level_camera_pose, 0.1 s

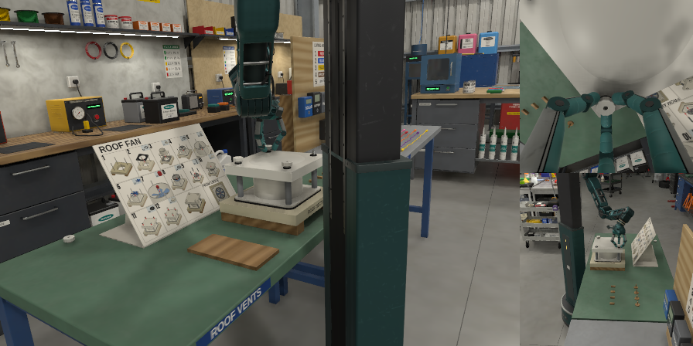R 11 242 1240, 0 100 0, -100 0 7, 24, tips 0 -20 152, 16 9 152, -20 11 152. Base. Camera 1233, -2 26 97, 100 6 0
R503561560500600500400500507024t500500500i500500500m500500500 B500500500

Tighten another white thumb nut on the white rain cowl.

R503560560500600500401500483025t500498500i500499499m499500500
